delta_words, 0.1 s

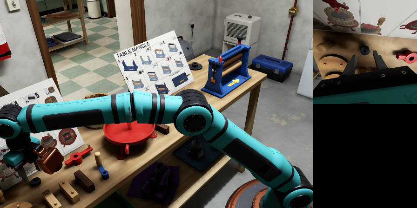R -458 708 667, 0 100 0, 46 0 89, 48. Base. Camera 765, -2 55 84, 100 4 0

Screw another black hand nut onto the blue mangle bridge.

R right 1 down 28 away 1 tipaway 0 B500500500
